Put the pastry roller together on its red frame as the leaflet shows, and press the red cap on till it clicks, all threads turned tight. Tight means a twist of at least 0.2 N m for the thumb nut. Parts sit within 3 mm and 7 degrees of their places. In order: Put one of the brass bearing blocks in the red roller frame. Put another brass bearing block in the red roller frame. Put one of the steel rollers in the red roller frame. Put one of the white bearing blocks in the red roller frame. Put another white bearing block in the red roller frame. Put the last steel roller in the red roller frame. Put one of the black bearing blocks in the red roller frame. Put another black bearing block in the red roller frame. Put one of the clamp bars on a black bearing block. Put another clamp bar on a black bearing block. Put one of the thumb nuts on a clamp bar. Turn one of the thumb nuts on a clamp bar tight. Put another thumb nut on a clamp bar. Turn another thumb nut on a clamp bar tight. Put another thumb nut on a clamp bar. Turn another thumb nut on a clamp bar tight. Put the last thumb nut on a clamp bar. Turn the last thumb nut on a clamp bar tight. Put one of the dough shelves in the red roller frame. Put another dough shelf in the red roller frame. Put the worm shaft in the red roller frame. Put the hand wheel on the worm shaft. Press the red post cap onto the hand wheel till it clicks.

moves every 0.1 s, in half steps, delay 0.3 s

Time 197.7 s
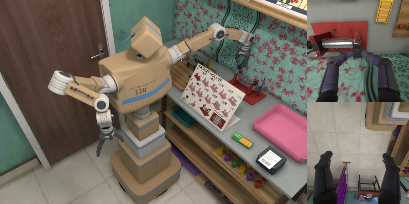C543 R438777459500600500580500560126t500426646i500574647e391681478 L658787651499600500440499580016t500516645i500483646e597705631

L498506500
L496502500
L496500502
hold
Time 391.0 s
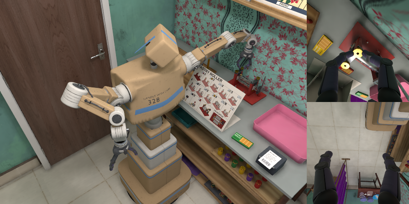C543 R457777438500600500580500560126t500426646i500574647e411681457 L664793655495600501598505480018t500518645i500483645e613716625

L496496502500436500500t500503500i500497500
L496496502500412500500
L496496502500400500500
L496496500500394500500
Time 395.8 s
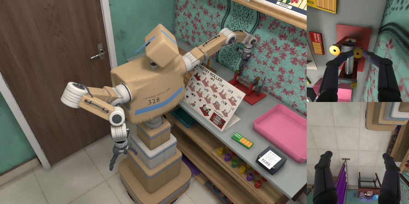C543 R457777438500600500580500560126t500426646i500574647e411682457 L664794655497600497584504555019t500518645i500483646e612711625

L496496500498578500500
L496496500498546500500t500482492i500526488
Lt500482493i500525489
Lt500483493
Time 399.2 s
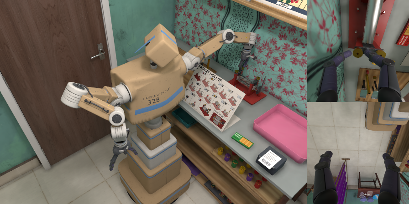C543 R457777438500600500580500560126t500426646i500574647e411681457 L664793655503600504433504426032t500525646i500476646e611712627

L496496500500504500500t500495500i500504500
L498496500500510500500
L498496500500534500500t500495500i500504500
L496496502500564500500t500499500i500501500
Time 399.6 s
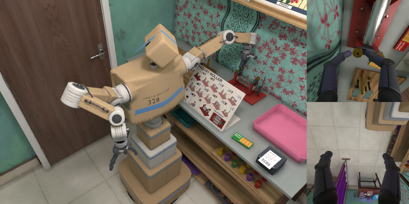C543 R457777438500600500580500560126t500426646i500574647e411681457 L664794655502600504439504421032t500525646i500476646e611712627

L496496502500588500500t500487495i500519493
L496496502500602500500t500475488i500536481
L496496502500606500500t500470483i500542474
L496496500500608500500t500473486i500538477
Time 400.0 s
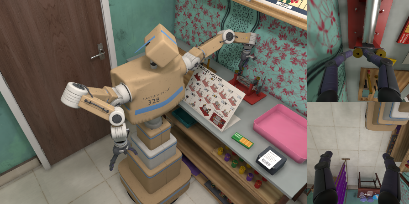C543 R457777438500600500580500560126t500426646i500574647e411681457 L664794655503600503421504439024t500520646i500480646e611711627

L498494500498608500500t500474487i500537479
L498494500498608500500t500475488i500536480
L498496500500606498500t500476489i500535481
L498496500500608498500
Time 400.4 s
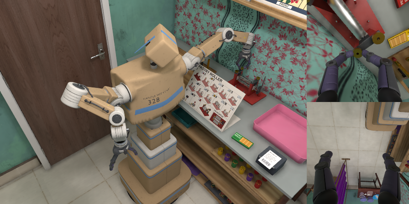C543 R457777438500600500580500560126t500426646i500574647e411681457 L664794655504600500403504522018t500517645i500482646e609707628

L496494500500610500500t500477489i500534482
L496496500500608500500i500533483
L498496500500608500500t500478490i500532484
L496496500500610500500i500531484
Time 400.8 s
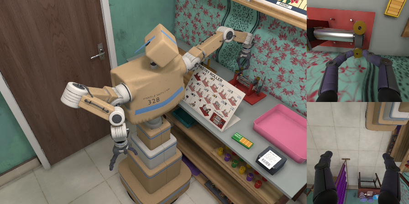C543 R457777438500600500580500560126t500426646i500574647e411681457 L664794655503600497440504580019t500518645i500483646e609706627

L496496500500610500500i500530485
L496496500498606500500t500479491
L496496500498608500500e508522499
L496496500500608500500
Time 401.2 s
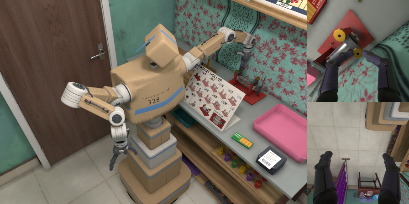C543 R457777438500600500580500560126t500426646i500574647e411682457 L664794655499600496527504596019t500518645i500483646e611708625

L496496500500606500500i500529486
L496496500498604500500
L496496500498596500500t500480492i500528487
L496496500498576500500i500527487
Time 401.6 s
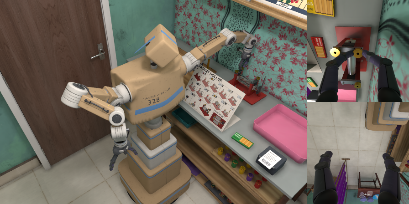C543 R457777438500600500580500560126t500426646i500574647e411682457 L664794655496600498588505547019t500518645i500483646e613712624

L496496500498546498500e502516506
Lt500481492i500526488
L496496500500502500500t500482493i500524489
Lt500483493
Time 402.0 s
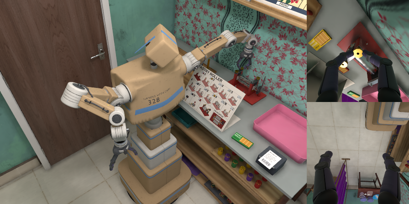C543 R457777438500600500580500560126t500426646i500574647e411682457 L664794655495600500599505485019t500518646i500483646e613715625

Li500523490
Lt500487495i500517493
L496496500500498500500t500496499i500506498
L496496500500490500500t500501500i500499500
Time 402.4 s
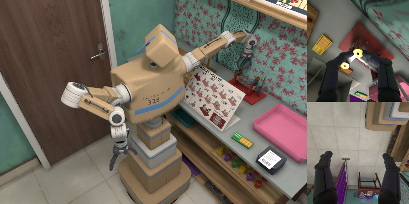C543 R457777438500600500580500560126t500426646i500574647e411682457 L664794655495600500598505482019t500518646i500483646e613715625

L496496500500464500500t500503500i500497500
L496496500500436500500t500504500i500496500
L498496502500414500500
L498496502500400500500
L496496500500392500500i500498500
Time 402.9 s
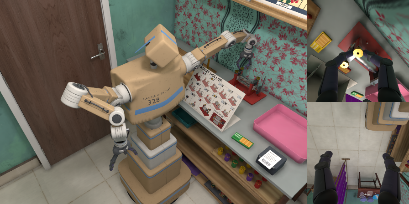C543 R457777438500600500580500560126t500426646i500574647e411682457 L664794655495600499600505500025t500521646i500480646e613714625

L496496502502394500500t500501500
L498496502502394500500
L496496500502392500500
L496496500502392500500
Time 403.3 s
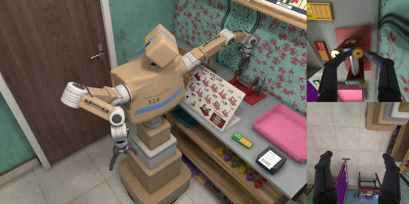C543 R457777438500600500580500560126t500426646i500574647e411682457 L664794655497600496572505569030t500524646i500477646e612710625

L496496502500394500500
L498496500500392500500
L496496500500392500500
L496496500502392500500
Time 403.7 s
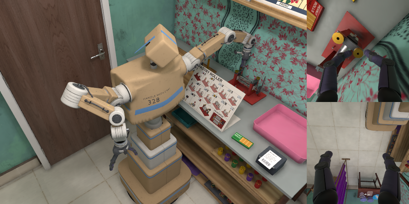C543 R457777438500600500580500560126t500426646i500574647e411682457 L664794655500600495501505600031t500524646i500477646e610707626

L496496500502392500500
L496496500500394500500e498496502
L496498500500392500500
L498496502500392500500
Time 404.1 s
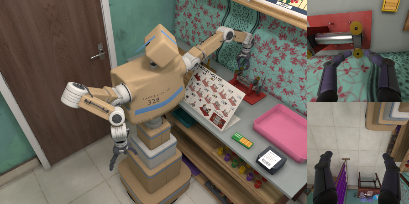C543 R457777438500600500580500560126t500426646i500574647e411682457 L664794655504600497428504569031t500524646i500477646e609706627

L498496500500392500500
L496498500500392500500
L496498500500396500500
L498496500500406500500
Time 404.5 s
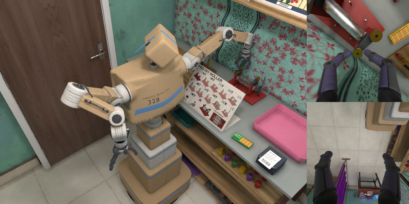C543 R457777438500600500580500560126t500426646i500574647e411681457 L664793655504600501400505495031t500524646i500477646e609708628

L496496500500424500500
L496498500500456500500
L496496502500484500500
hold
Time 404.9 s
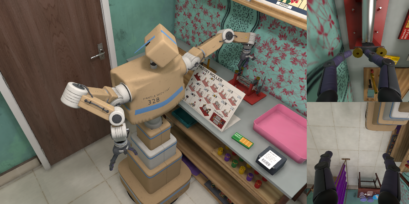C543 R457777438500600500580500560126t500426646i500574647e411681457 L664794655503600503429504429031t500524646i500477646e611712627

hold
L498498500500504500500t500495500i500504501
L498498500500510500500
L496496500500534500500t500495500i500504500
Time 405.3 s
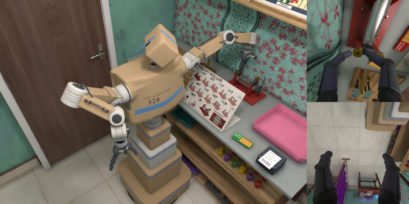C543 R457777438500600500580500560126t500426646i500574647e411681457 L664794655502600504440504420031t500524646i500477646e611712627

L496496500500564500500t500496499i500506498
L496496500500588500500t500488495i500518493
L496496500500602500500t500480491i500528486
L496496500500608498500t500479490i500530485e490476503
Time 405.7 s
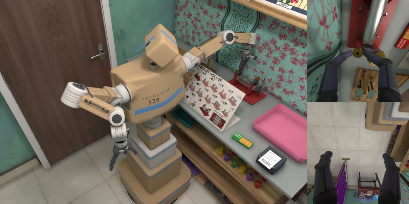C543 R457777438500600500580500560126t500426646i500574647e411681457 L664794655502600503431504428024t500520646i500480647e611712627

L498494500500608498500t500478490i500532484
L498494500498610500500t500477489i500533483
L498494500500610500500t500476489i500534482
L496494500500610500500
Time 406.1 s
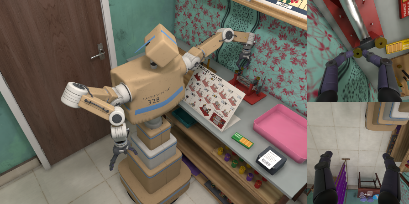C543 R457777438500600500580500560126t500426646i500574647e411681457 L664794655504600501400504491019t500518645i500482645e609708628

L496494500500610500500t500477489i500533483
L498494500498608500500
L496494500498610498500t500478490i500532484
L496494500500608498500
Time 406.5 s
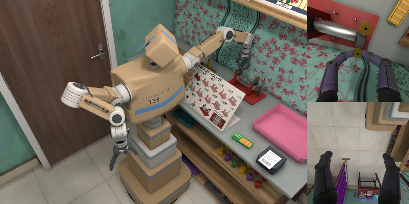C543 R457777438500600500580500560126t500426646i500574647e411682457 L664794655503600497433504574019t500518645i500483645e609706627

L496494500500608500500
L496494500500610500500t500479490i500530485
L496496500500610500500t500479491i500528486
L496496500500610500500t500480491i500527487
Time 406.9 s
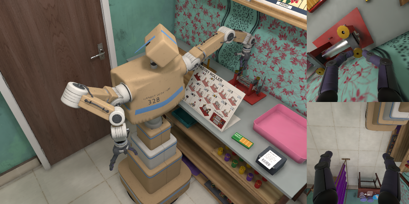C543 R457777438500600500580500560126t500426646i500574647e411682457 L664794655501600496497504600019t500518645i500483646e610707626

L496496500498610500500t500481492e508524501
L496496500498610500500i500526488
L496496500500606500500t500482492i500525488
L496496500500594498500e502522504
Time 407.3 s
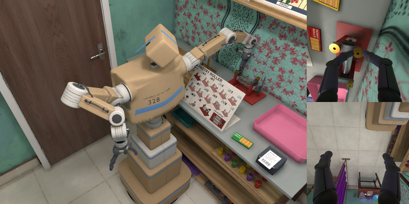C543 R457777438500600500580500560126t500426646i500574647e411682457 L664794655496600497578505562019t500518645i500483646e612711624

L496496500498576498500i500524489
L496496500498546500500
hold
hold
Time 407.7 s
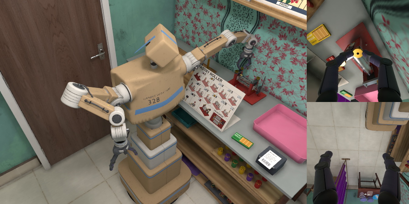C543 R457777438500600500580500560126t500426646i500574647e411682457 L664794655496600500600504493019t500518645i500483646e613715625

L496494500500496500500t500486495i500519493
L496494500500490500500t500495499i500507498
L496496500500466500500t500501500i500499500
L496496502500436500500t500503500i500497500
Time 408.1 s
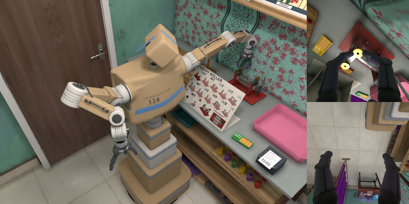C543 R457777438500600500580500560126t500426646i500574647e411682457 L664794655495600500598505480019t500518645i500483646e613715625

L496496502500412500500t500504499i500496499
L496496502502400500500i500497500
L498496500502392500500
L498496500500392500500
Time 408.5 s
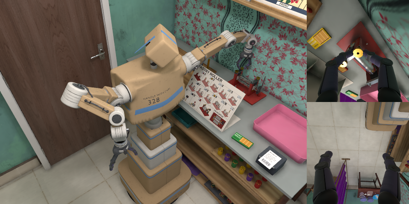C543 R457777438500600500580500560126t500426646i500574647e411682457 L664794655495600499600505506024t500521646i500481646e613714625

L498496500500392498500i500499500
L496498502502392500500t500501501i500498500
L496496502502392500500
L496496500500394500500
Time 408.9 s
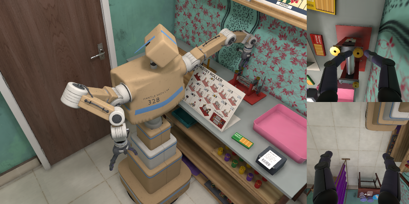C543 R457777438500600500580500560126t500426646i500574647e411681457 L664794655498600495560505580029t500523645i500478646e611709625

L496496500500392500500
L496496502500394500500
L496496500500394500500
L498496500502394500500
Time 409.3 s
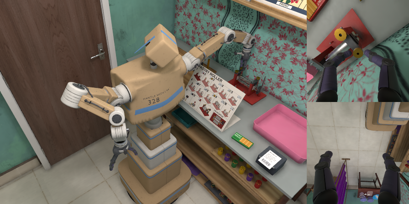C543 R457777438500600500580500560126t500426646i500574647e411681457 L664794655501600495493505600032t500524646i500476646e610707626

L498496500502390502500
L496498500500390500500e504504500
L496498500500392500500
L496496502500392500500
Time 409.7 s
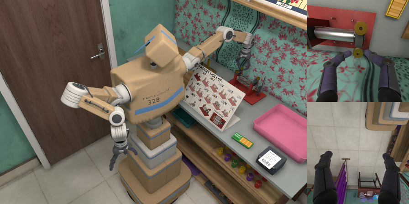C543 R457777438500600500580500560126t500426646i500574647e411681457 L664794655504600498424505564032t500524646i500476646e609706628

L496496500500392500500
L498496500500394500500
L496498500500406500500
L496498500500424500500
